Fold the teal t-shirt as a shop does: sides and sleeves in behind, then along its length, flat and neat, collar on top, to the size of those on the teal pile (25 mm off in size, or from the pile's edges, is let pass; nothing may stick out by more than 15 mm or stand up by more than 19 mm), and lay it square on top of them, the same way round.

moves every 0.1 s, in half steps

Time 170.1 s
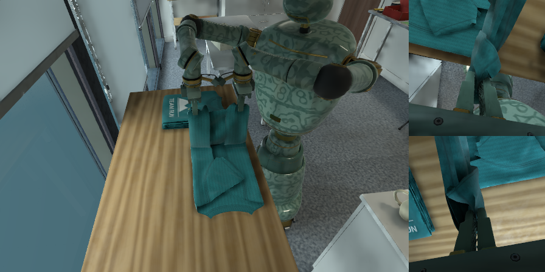C543 R486640429500600500512500401004e483581502 L531640434500600500488500599009e583582384

R508510452 L507508454
R507512454 L506512456
R506514456 L506516456
R506516456 L506516456
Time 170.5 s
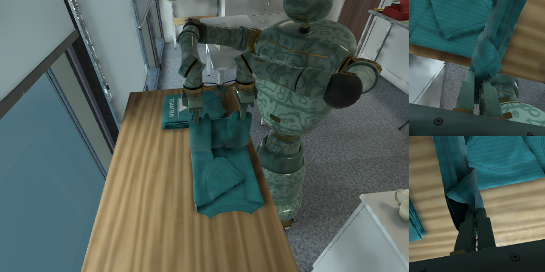C543 R488643419500600500512500401004e486583492 L532643425500600500488500599009e588585378

R505518457 L506518456
R507520458 L507520458
R507522458 L506522460
R506524460 L506524460
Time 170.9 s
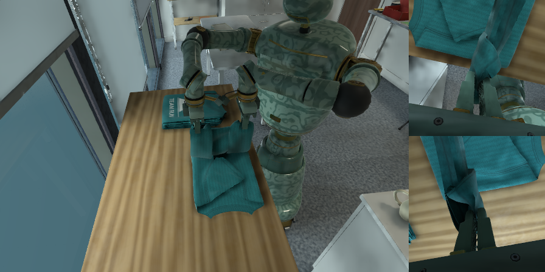C543 R489648410500600500512500401004e490587483 L534647415500600500488500599009e592589373

R506524460 L506526460e521530479
R505524462 L507526463e517534482
R505522466 L505524466e515528485
R505522471 L505520471e513520489
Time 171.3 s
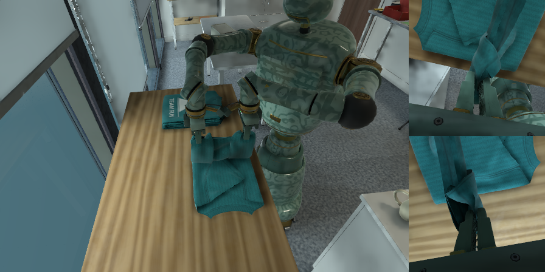C543 R490653402500600500512500401004e495592475 L535653407500600500488500599009e596596370

R503514479 L503514479e511510492
R503510486 L503510486
hold
hold
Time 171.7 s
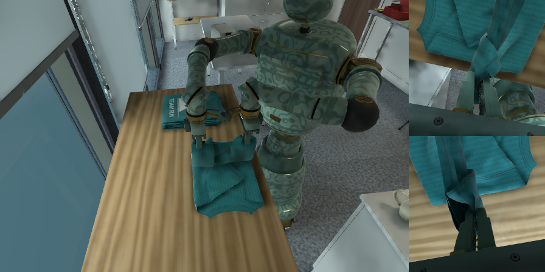C543 R490655399500600500512500401004e498594471 L535655405500600500488500599009e598597368

hold
hold
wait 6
R500494504 L500494504
R499486511 L499486511
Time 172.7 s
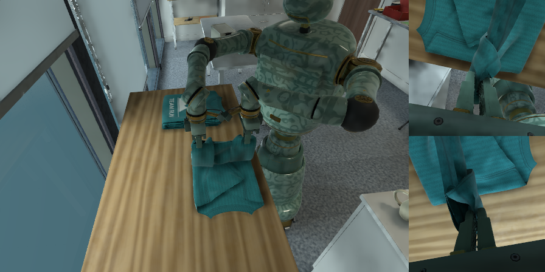C543 R490655400500600500512500401004e498594471 L535655405500600500488500599009e598597368

R498476520 L498476520
R499470527 L498470524
R498468529 L498468529
R497466530 L497466530
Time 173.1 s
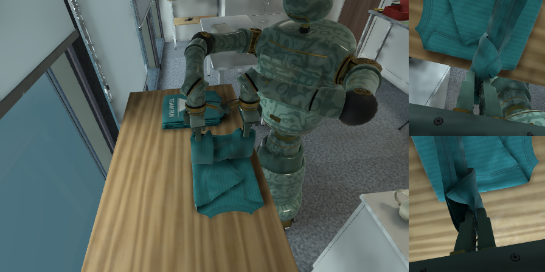C543 R489649404500600500512500401004e495589476 L534649410500600500488500599009e596593370

R498468533 L499468531
R498470533 L498470533
R497474535 L497474535
R497474535 L497474535
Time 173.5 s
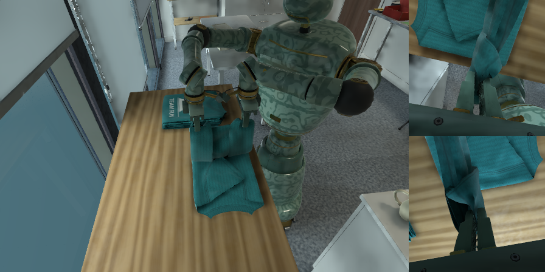C543 R489643411500600500512500401004e491585483 L534643417500600500488500599009e593587374

R496476537 L496476537
R497478535 L497478535
R498484529 L496484528
R500488521 L498488520
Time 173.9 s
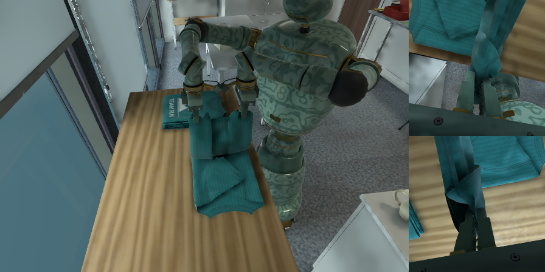C543 R488639418500600500512500401004e488581490 L533639423500600500488500599009e589583378

R500492512 L499494511
hold
L502498501
hold
hold
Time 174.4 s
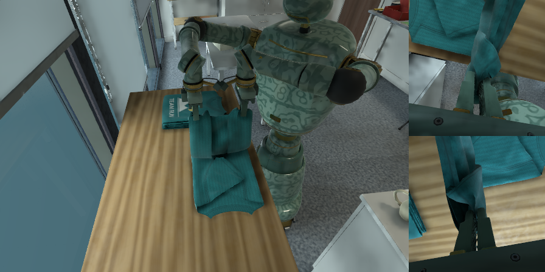C543 R488638419500600500512500401004e487581491 L533638425500600500488500599009e589582378

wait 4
B499499500
B496494500
B490486500
R500498504 B483478500
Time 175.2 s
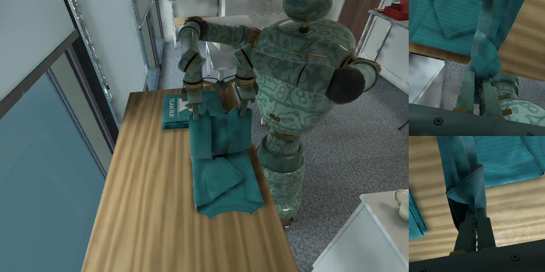C543 R487638422500600500512500401004e487581495 L532638427500600500488500599009e588582382

B478472501
B475467501
B472463501
B471462500
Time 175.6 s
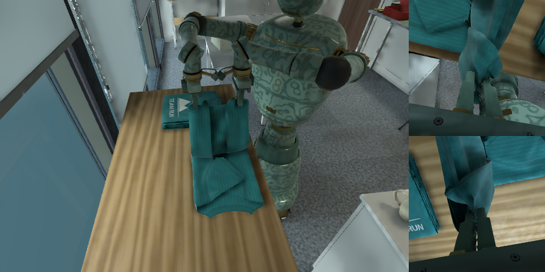C543 R486638439500600500512500401004e486581511 L531638444500600500488500599009e587582398

B472462500
B474465500
B477469501
B481476501
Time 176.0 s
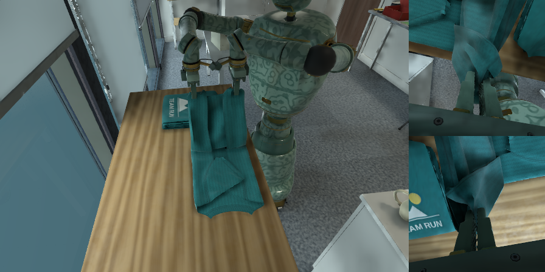C543 R484638458500600500512500401004e484581530 L529638463500600500488500599009e585582417

B487483500
B493491500
hold
hold
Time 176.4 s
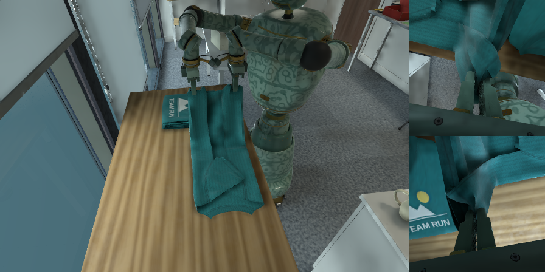C543 R483638464500600500512500401004e483581535 L528638469500600500488500599009e585582423

hold
hold
hold
hold
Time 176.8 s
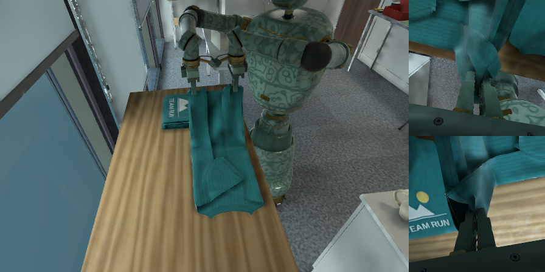C543 R483638463500600500512500401004e483581535 L528638469500600500488500599009e585582423

hold
hold
hold
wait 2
R499502506 L499502506
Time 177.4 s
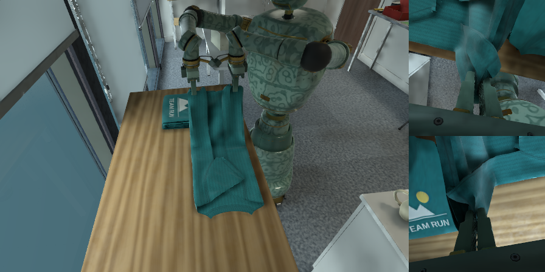C543 R483638463500600500512500401004e483581535 L528638469500600500488500599009e585582423

R498506512 L498506512
R496510523 L495510522
R492514530 L492514530
R491518536 L492518535
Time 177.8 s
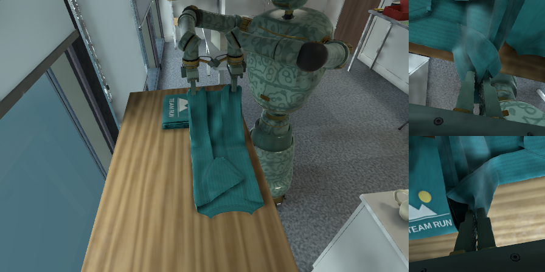C543 R482640467500600500512500401004e481582539 L527640473500600500488500599009e582583425

R490520538 L493520537
R493522537 L494522536
R494524536 L494524536
R495526534 L495526534
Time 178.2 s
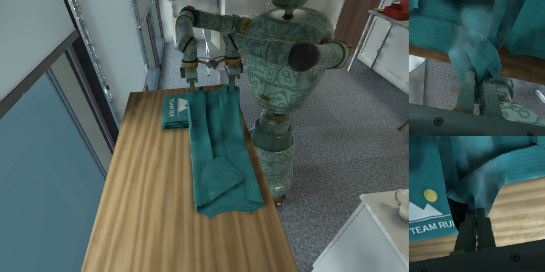C543 R481645475500600500512500401004e477584547 L526645480500600500488500599009e577585429

R496528532 L496528532
R498532529 L498532529
R497534526 L498536524
R498538520 L498538520
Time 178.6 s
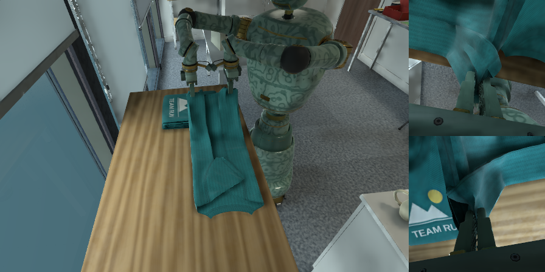C543 R480652481500600500512500401004e475587552 L525652486500600500488500599009e573589432

R499538513 L499538513
R502538508 L501538507
R502536505 L503536504
R502528501 L501528503
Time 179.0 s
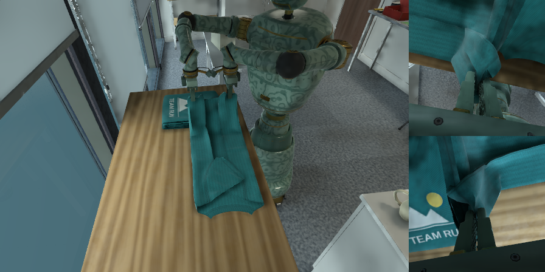C543 R479660483500600500512500401004e473591553 L524660488500600500488500599009e570594433

R500518500 L502518501
R500508500
L502502501
hold
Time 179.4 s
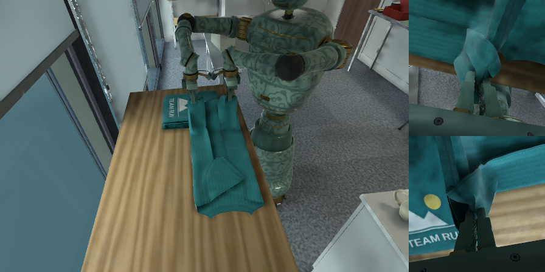C543 R479663483500600500512500401004e473593553 L524663488500600500488500599009e570596433

hold
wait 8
B501501500
B503504500
B506508500
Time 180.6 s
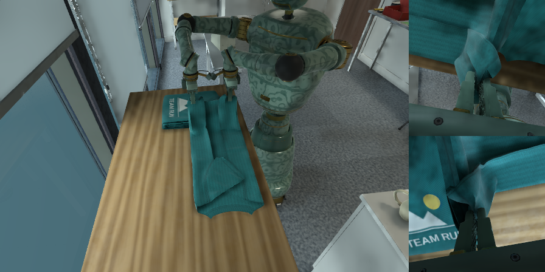C543 R479663482500600500512500401004e473593552 L524663487500600500488500599009e570596432

B508512500
B511515500
B514519500
B517522500
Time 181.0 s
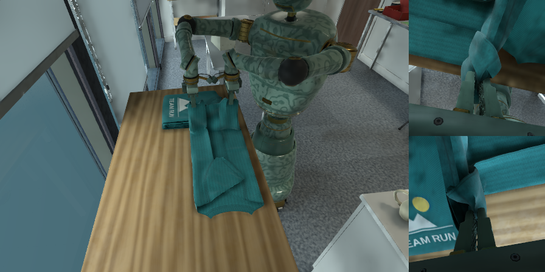C543 R480663473500600500512500401004e474593545 L526663479500600500488500599009e571596425

B519525500
B520528500
B522530500
B524532500
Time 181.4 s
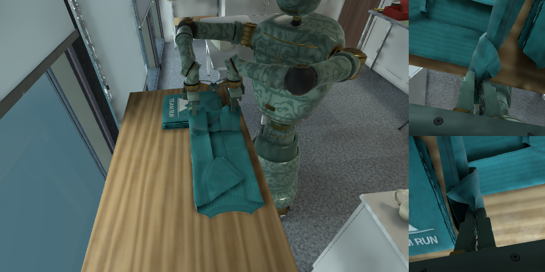C543 R482663458500600500512500401004e476593530 L527663464500600500488500599009e573596410

B525533501
B525534501
B525535500
L502498501 B526535500
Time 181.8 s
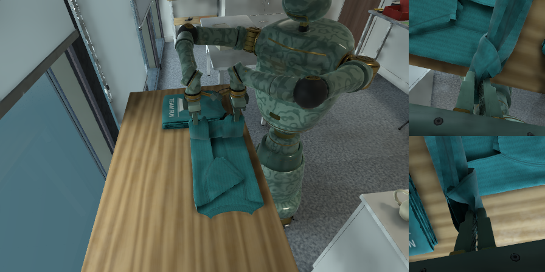C543 R484663442500600500512500401004e478593513 L529663448500600500488500599009e575596393

B526534500
B525533500
B524532500
B523531500
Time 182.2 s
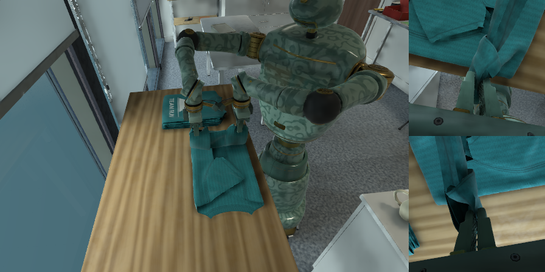C543 R486663423500600500512500401004e480593495 L531663428500600500488500599009e577596375

B521529500
B519526500
B517523500
B514520500
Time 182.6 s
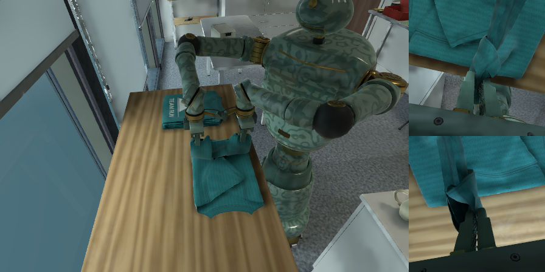C543 R488663410500600500512500401004e481593481 L533663415500600500488500599009e579596361

B512516500
B509512501
B507509500
B504505500
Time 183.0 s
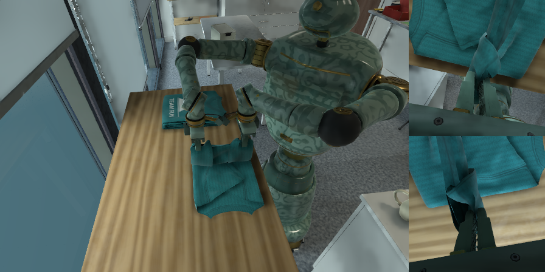C543 R489663403500600500512500401004e482593474 L534663409500600500488500599009e580596354

hold
hold
hold
hold
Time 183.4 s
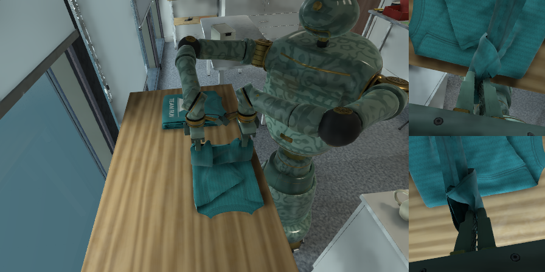C543 R489663403500600500512500401004e482593473 L534663409500600500488500599009e579596354

hold
hold
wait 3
R502502497 L502502497
R504506493502500501500 L504508493502500501500
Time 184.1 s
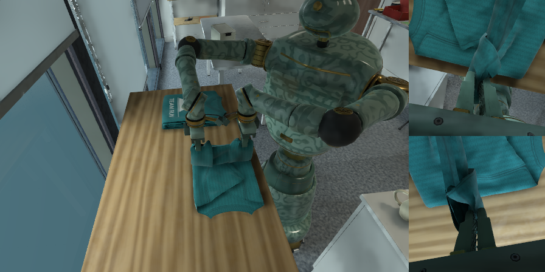C543 R489663403500600500512500401004e482593473 L534663409500600500488500599009e580596353

R504514489504500500500 L504514489504500500500
R505520482506500501500 L505518482506500501500
R508524477506500501500 L505524478506500501500
R507526474506500501500 L507530474508500502500
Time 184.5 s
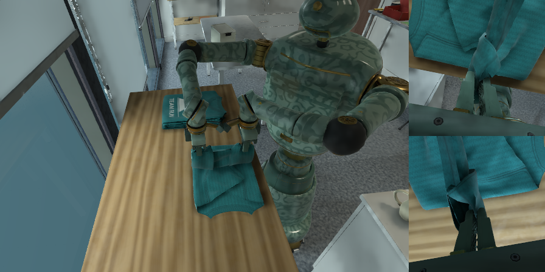C543 R490667400499600504512504401004e484595467 L534667405499600504488496599009e582600349

R507530474508500502500 L506530473509500500500
R506532473508500502500 L506530473509500500500
R506532473508500502500 L505532475509500500500
R505530475508500502500 L505532475508500502500
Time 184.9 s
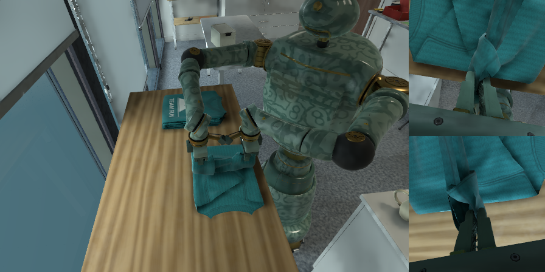C543 R491674394498599510512510401004e487598457 L535674399499599511488489599009e588607344

R506532476508500502500 L505532475508500502500
R505532478508500502500 L506534476508500502500
R504534477509500500500 L504534477508500502500
R502534476509500500500 L504534477509500500500
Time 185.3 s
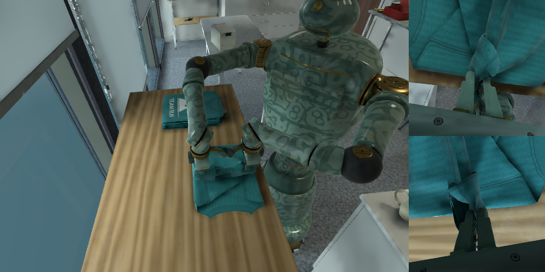C543 R491681389498599517512517402004e492603448 L536681394498599517488483598009e593615340

R504534477508500502500 L504534477509500500500
R505532478506500501500 L505534478508500502500
R505534478506500501500 L504534480506500501500
R503534479508500502500 L503534479506500501500
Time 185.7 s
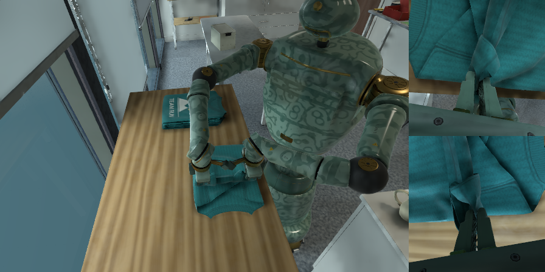C543 R492689384498597523512523403004e498609439 L537689389497597523488477597009e598622337

R503536479508500502500 L503534479508500502500
R502536480508500502500 L504534480509500500500
R503530483508500502500 L503532486509500500500
R502526488506500501500 L502526488506500501500
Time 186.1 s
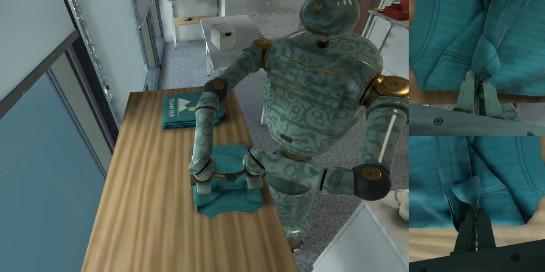C543 R492696380497596529511529405004e508617430 L537696385497596529488471595009e602628337

R503518490 L503518490503500502500
R503512495502498501500 L503512495
L501506498
R500502500502500501500 L500502500500500500500
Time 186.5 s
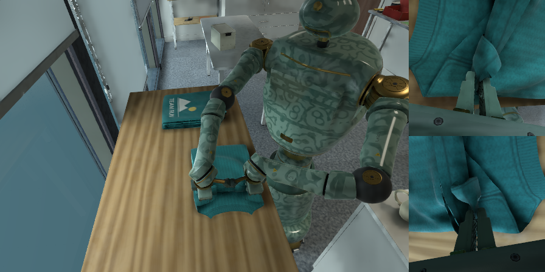C543 R493699378496595530512531406004e513621427 L537699384496595530488469595009e604630337

hold
hold
hold
hold
hold
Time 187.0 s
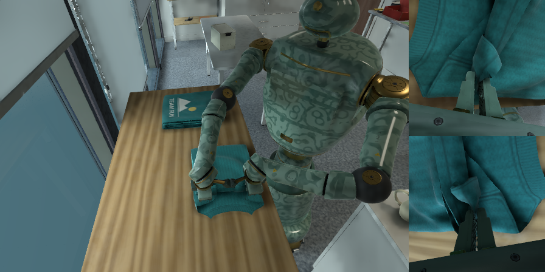C543 R493699378496595531511531406004e514622426 L537699384496595530488469594009e604630337

R501500498494500499500 L501498498496500500500
R500500496489500499500 L500500496489500499500
R501500494485500498500 L501500494485500498500
R503500495486500497510 L501500494487500499506
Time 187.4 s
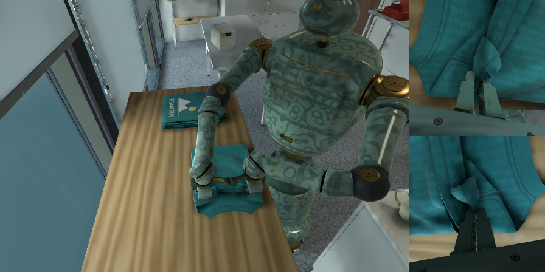C543 R493699377497597523512523403005e509620429 L537699383497597523488477597009e602629337

R502498497492500498507 L500498496491500500500
R501496498497500501508 L501496498497500498507
R500494500
R500494500500500500511 L502496501500500500511
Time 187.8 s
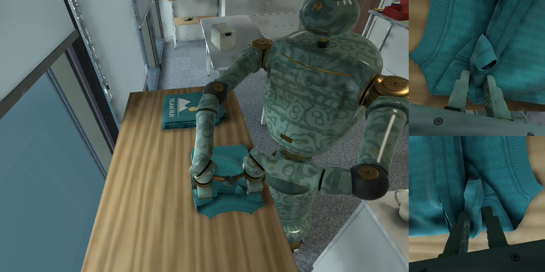C543 R493699377497598521512521403033e507619431 L537699382498598520488479597033e601627337

R500494500 L501494503
R502494501498500499500 L500492500
R501488503494500499500 L500486500496500500500
R500480504489500499500 L501480503489500499500
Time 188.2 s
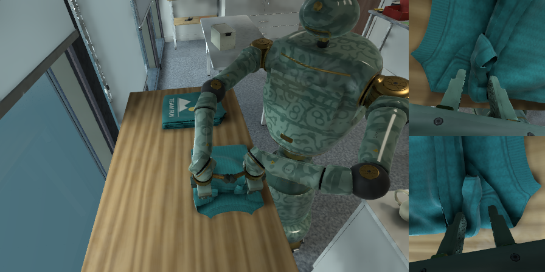C543 R493697377498598518512518402033e505617433 L537697382497598518488482598033e601626337

R500476504488500498500 L500476504485500498500
R501474503485500498503 L500474504485500498504
R501474503485500498500 L501474503485500498500
R501474503486500497500 L501474503486500497500
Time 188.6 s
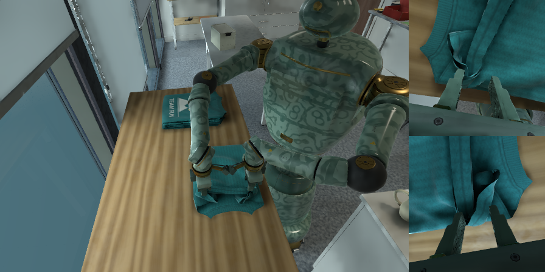C543 R493692377498600509512509401036e497612440 L537692383498600509488491599037e597620338

R500476504486500497500 L501474503486500497500
R500474504488500498500 L500476504488500498500
R500474516492500498500 L498478515
R499478527 L496478528497500501500
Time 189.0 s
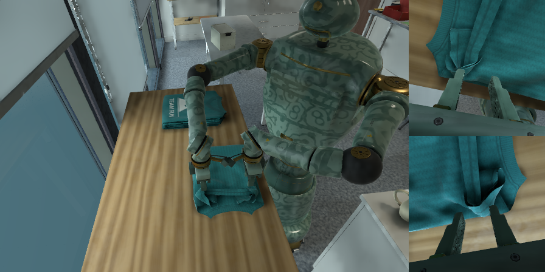C543 R493687380500600500512500401036e492609447 L537687385500600500488500599037e593615340

R498480533 L497478535
R497480535 L497478535
R497480535 L498480533
R497480530 L497482530
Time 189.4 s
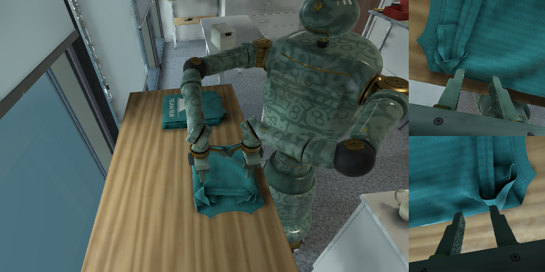C543 R492683386500600500512500401036e488605454 L537683391500600500488500599037e589611343

R498488520 L497488521
hold
hold
hold
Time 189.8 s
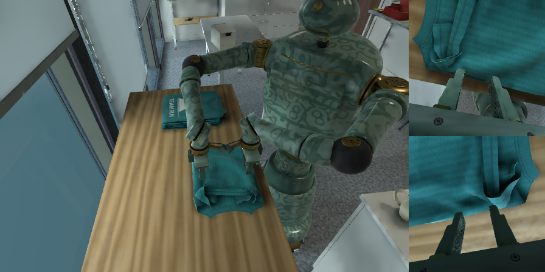C543 R492682388500600500512500401036e487604456 L536682393500600500488500599037e587610344

hold
hold
R500502500499502502500 L500502500
R502508501497502501497 L500508500498498499496
R503514502496504500500 L500516500497496498500
